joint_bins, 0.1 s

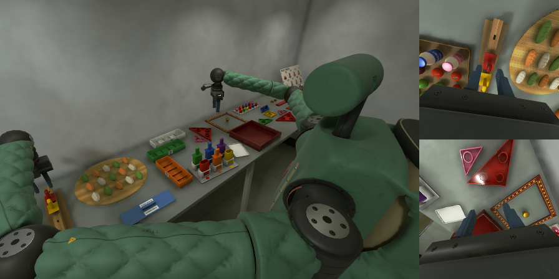R joints 73 77 -60 110 91 -103 -11, 662 -539 1002, 0 0 -100, 68 -73 0, 60. L joints 93 36 -94 63 -87 89 5, 1001 343 931, 0 0 -100, -37 -93 0, 32. Torso joints 575. Base. Camera 180 552 1515, 36 -76 -54, -90 -44 2

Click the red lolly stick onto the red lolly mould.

128 128 128 128 128 128 128 138 126 128 128 128 128 126 129 75 128 128 128 128
